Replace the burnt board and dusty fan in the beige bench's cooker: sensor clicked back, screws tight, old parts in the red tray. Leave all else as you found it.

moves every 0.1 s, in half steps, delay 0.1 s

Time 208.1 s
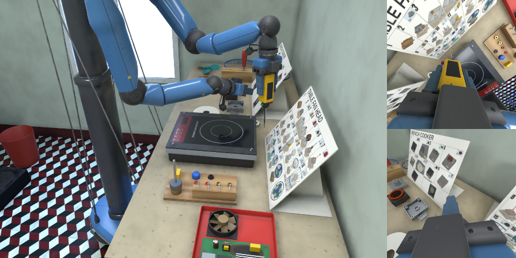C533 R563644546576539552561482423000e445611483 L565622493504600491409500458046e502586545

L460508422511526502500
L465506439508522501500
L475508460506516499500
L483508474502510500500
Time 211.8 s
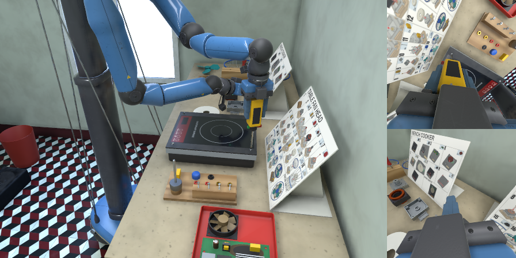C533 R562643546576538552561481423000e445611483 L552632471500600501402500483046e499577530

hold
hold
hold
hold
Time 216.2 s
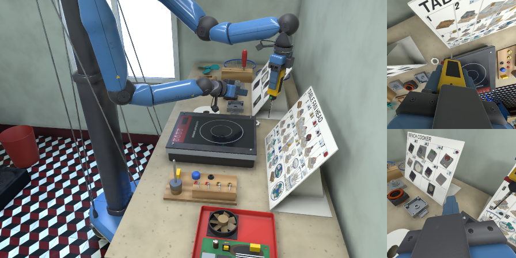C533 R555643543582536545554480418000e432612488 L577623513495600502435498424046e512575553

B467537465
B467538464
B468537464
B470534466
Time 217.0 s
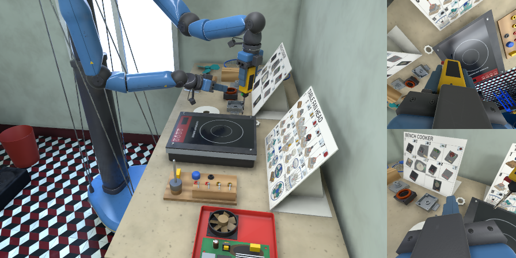C533 R535643553589536528537480409000e404612522 L551622519495600502422498438046e495575570

hold
hold
hold
hold
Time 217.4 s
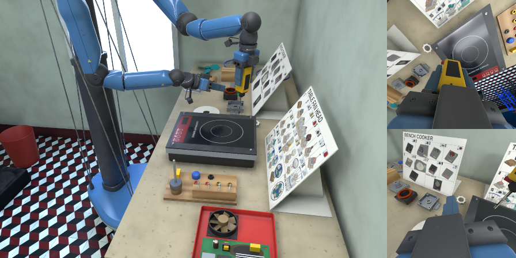C533 R533643553590536526535480409000e402612526 L549622519495600502420498440046e494575572

hold
hold
hold
hold
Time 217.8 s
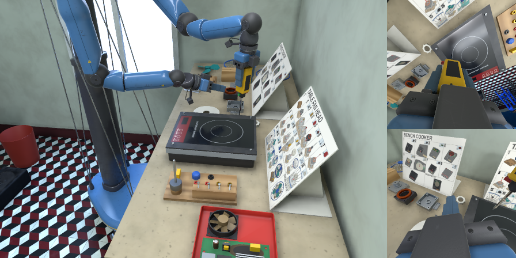C533 R533643553590536526535480409000e402612526 L549622519495600502420498440046e494575572

hold
hold
L517502515500494498500
L536504532497488496500
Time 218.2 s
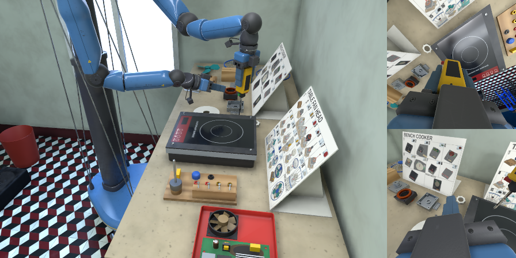C533 R533643553590536526535480409000e402612526 L549622519495600503420498440046e494575572

L545508541497484494500
L545510539497484494500
L535512529497488496500
L521510517500492498500
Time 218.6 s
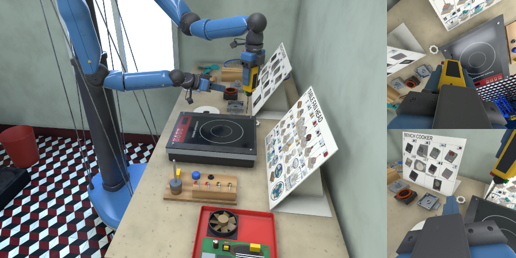C533 R533643553590536526535480409000e402612526 L558625527499600500427499431046e497576576

L507504505
L500498502500500498500
L498496500
hold
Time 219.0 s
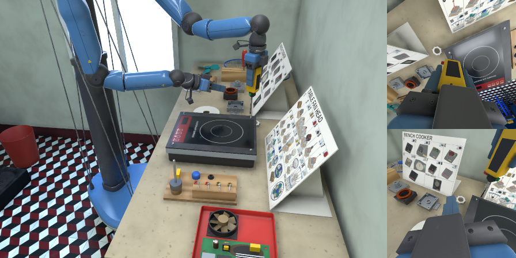C533 R533643553590536526535480409000e402612526 L561626529500600500430500429046e498576578

hold
hold
hold
hold
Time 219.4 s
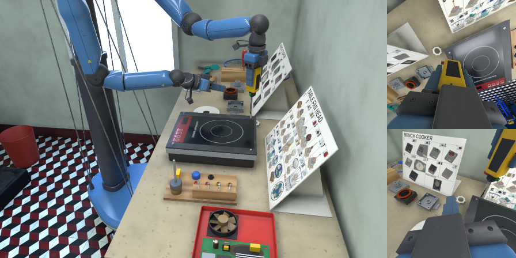C533 R533643553590536526535480409000e402612526 L561627529500600500430500429046e498576578

hold
hold
L503502508
L508506513
L506510511
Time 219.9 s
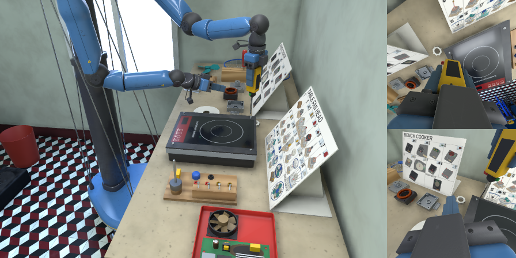C533 R533643553590536526535480409000e402612526 L561627529500600500430500429046e498576578

L503510506
L500512502
L500514500
L498516500
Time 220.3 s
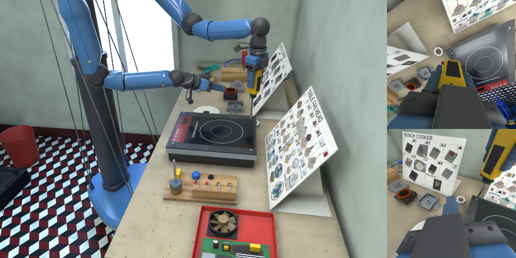C533 R533643553590536526535480409000e402612526 L562630531500600500430500429046e498577579

L498516500
L500518500
L500522500
L500524500
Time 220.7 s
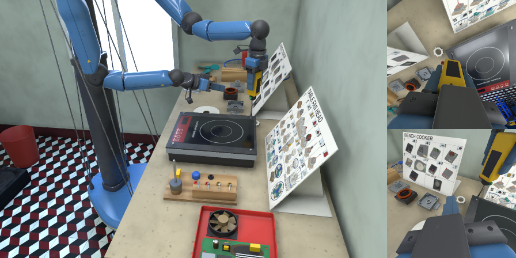C533 R533643553590535526535480409000e402612526 L562632531500600500430500429046e499576579

hold
hold
L500522500
hold
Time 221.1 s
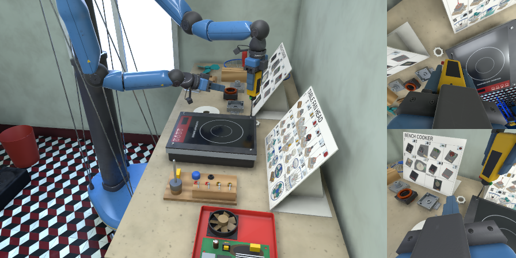C533 R533643553590535526535480409000e402612526 L562632531500600500430500429046e499576579

hold
hold
hold
hold
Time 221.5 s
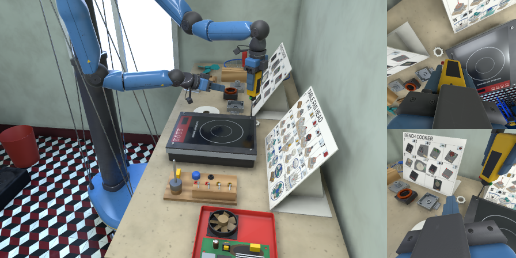C533 R533643553590535526535480409000e402612526 L562632531500600500430500429046e499576579

hold
L500520500
hold
L500520500
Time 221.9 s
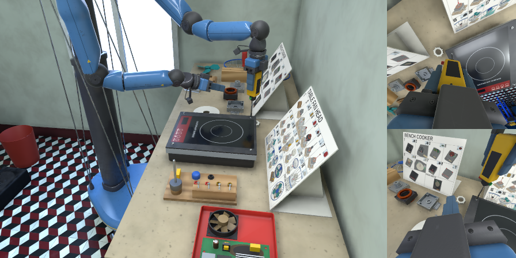C533 R533643553590535526535480409000e402612526 L562632531500600500430500429046e499576579

hold
hold
L500520500
hold
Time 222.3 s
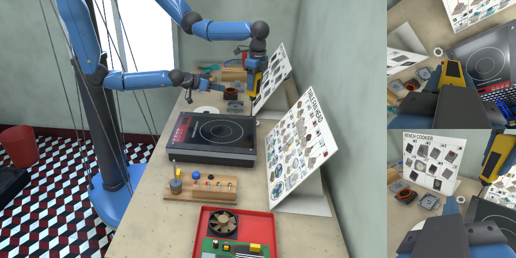C533 R533643553590536526535480409000e402612526 L562632531500600500430500429046e499576578

L500520500
hold
hold
hold
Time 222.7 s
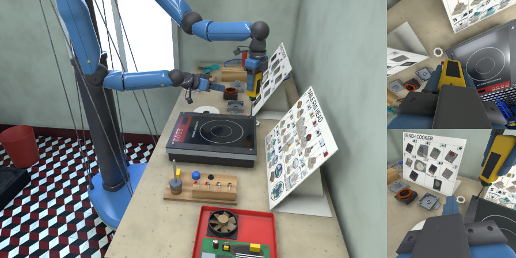C533 R533643553590536526535480409000e402612526 L562633531500600500430500429046e499576579

L500520500
hold
hold
hold
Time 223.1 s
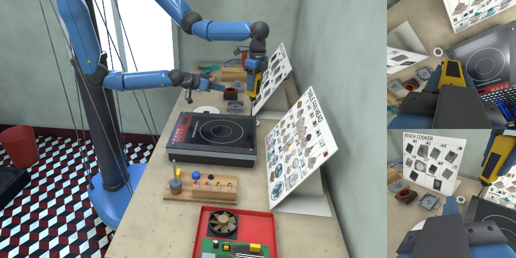C533 R533642553590535526535480409000e402612526 L562633531500600500431500428046e499576578

hold
hold
L500512500498500500500
L500504500498496500500
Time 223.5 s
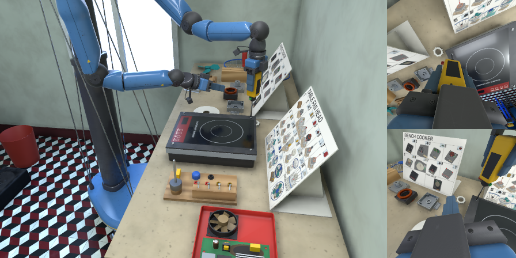C533 R533643553590535526535480409000e402612526 L562633531500600500431500427046e499576579

L500498500498496500500
L500488500498496500500
L500472500
L495458497500500500500
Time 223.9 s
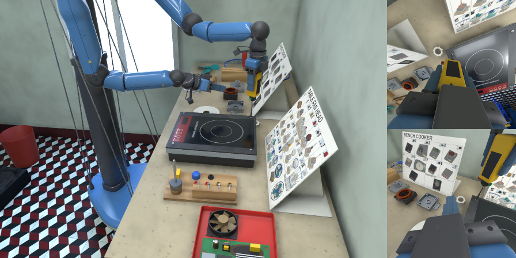C533 R534643553590536526535480409000e402612526 L562633531500600500433500425046e498577579

L480464487500504500500
L463476472500508500500
L435488452502512502500
L414492437502518502500
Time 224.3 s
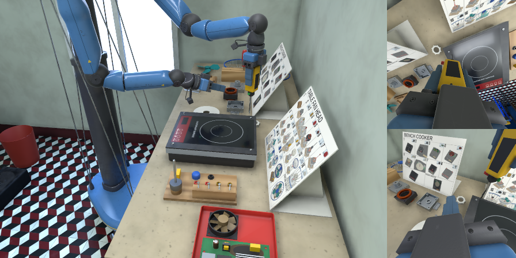C533 R533643553590536526535480409000e402612526 L558626528500600499431499427046e496578578

L400496436500520502500
L393496441500520500500
L390498448500522500500
L388498452500524500500
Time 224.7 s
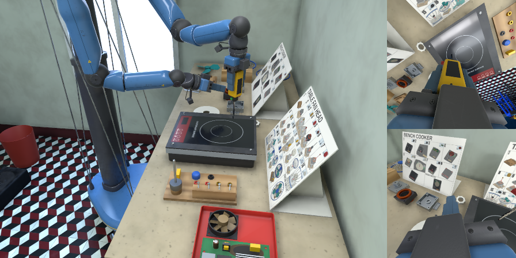C533 R533643553590536526535480409000e402612526 L537625514499600500422500438046e485582572

L392498447498526500500
L395498441498526498500
L398498438498526498500
L396498438498528500500
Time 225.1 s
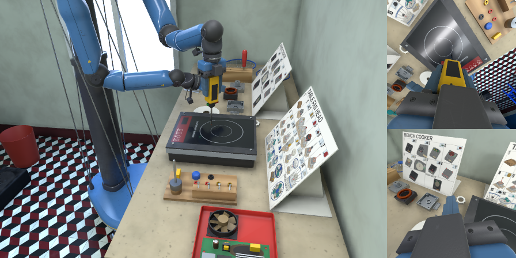C533 R533643553590536526535480409000e402612526 L513625502500600500411500454046e473586568

L399496444500526502500
L407496453500524502500
L421500463500520500500
L434502473500516500500
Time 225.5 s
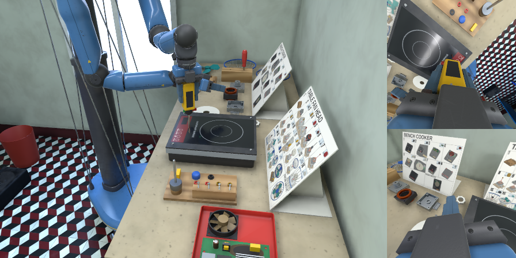C533 R533643553590536526535480409000e402612526 L491625489500600500404500473046e464585562

L454504481500510500500
L472508491500506502500
L485504496
hold
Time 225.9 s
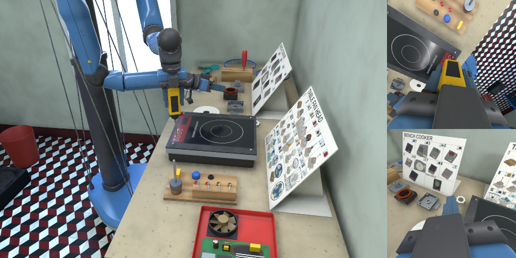C533 R533643553590536526535480409000e402612526 L480626484500600500402500482046e459584559

hold
hold
hold
L493502495
L486508490
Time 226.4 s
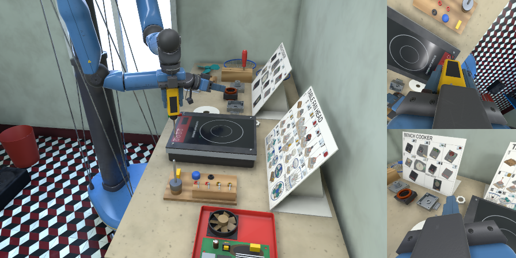C533 R533643553590536526535480409000e402612526 L480627484499600500402499482046e459584559

L488510490
L493510493
L495512497
L498514500
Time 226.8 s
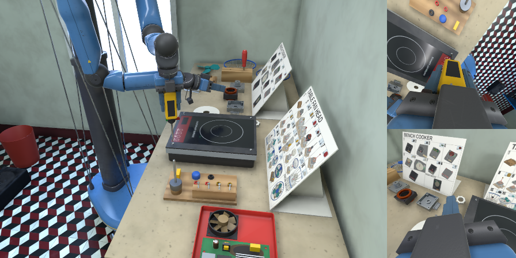C533 R533643553590536526535480409000e402612526 L478630482499600500402499482046e458583558

L500518502
L500518502
L498520502
L500526502
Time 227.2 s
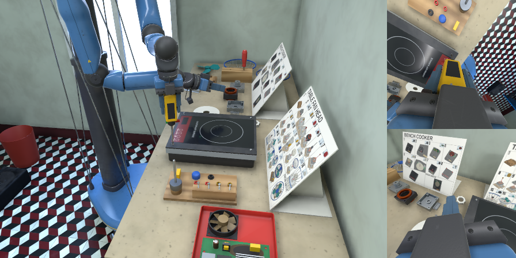C533 R533643553590536526535480409000e402612526 L478632482499600500402499482046e458583558

hold
L500526502
hold
hold
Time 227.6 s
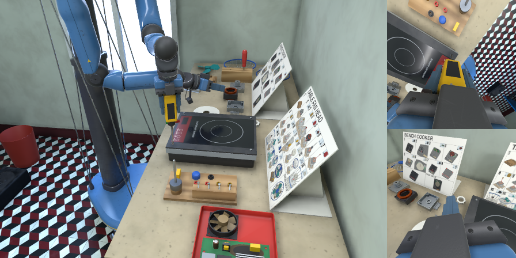C533 R533643554590536526535480409000e402612526 L478632481500600499402500481046e458583558

hold
hold
L503510504
hold
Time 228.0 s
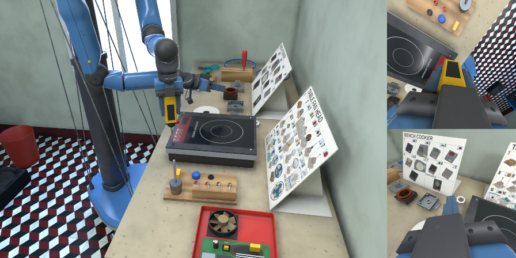C533 R533643553590536526535480409000e402612526 L478633482499600499402499482046e458584559

hold
hold
hold
L500512502
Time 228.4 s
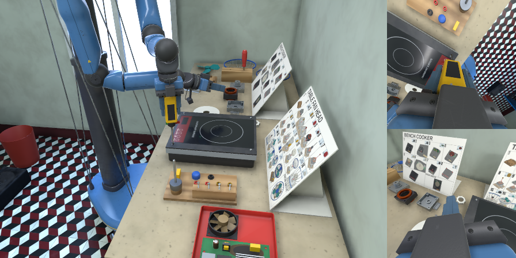C533 R533643553590536526535480409000e402612526 L478633482499600499402499482046e458584559

hold
hold
hold
L498516502
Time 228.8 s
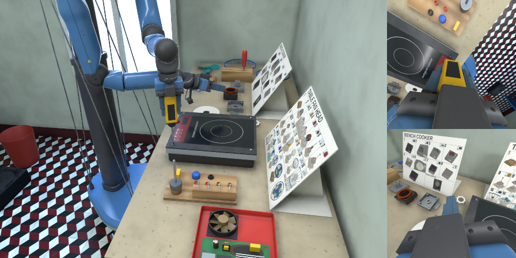C533 R533643553590536526535480409000e402612526 L478633482500600500402500482046e458584559

L498520502
L498522502
hold
hold
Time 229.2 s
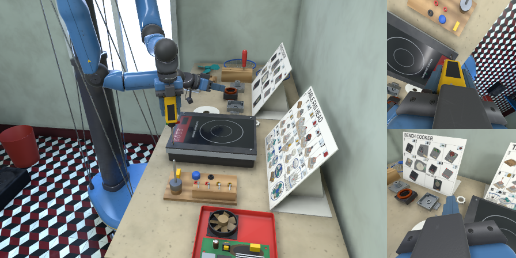C533 R533643554590536526535480409000e402612526 L478633482500600499402500482046e458583558

hold
hold
hold
hold
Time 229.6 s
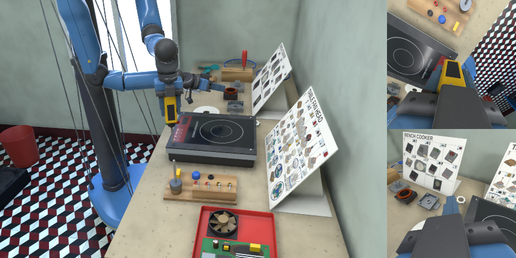C533 R533643553590536526535480409000e402612526 L478633482500600499402499482046e458583558

hold
L501502504
L501482504
L502464502
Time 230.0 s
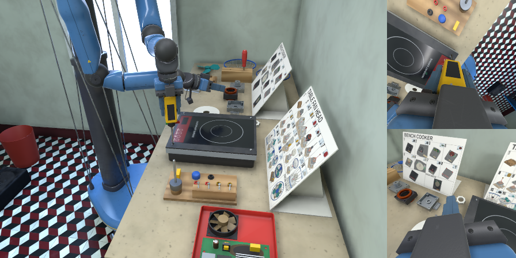C533 R533643553590536526535480409000e402612526 L478633482499600500402499482046e458584559

L502456502
L507470507
L514486508
L513498506
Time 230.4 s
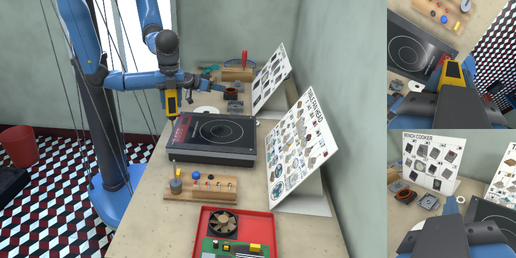C533 R533643553590536527535480409000e402612526 L479626483499600500402499482046e458583558

hold
hold
hold
L498496500
